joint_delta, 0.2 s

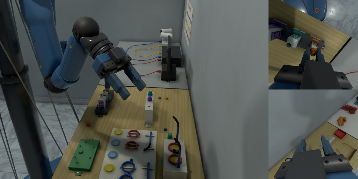R joints 52 3 142 -1 -91 0, 354 -572 444, 49 -65 -58, -80 -60 0, 54. L joints -17 -14 106 0 -92 -166, 332 136 84, 0 0 -100, 6 100 0, 23. Torso joints 831. Base. Camera 250 -1130 766, 17 85 -49, 98 -19 0

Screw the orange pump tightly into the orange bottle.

R499500501499500500500 L503500499500500497511 B500500500
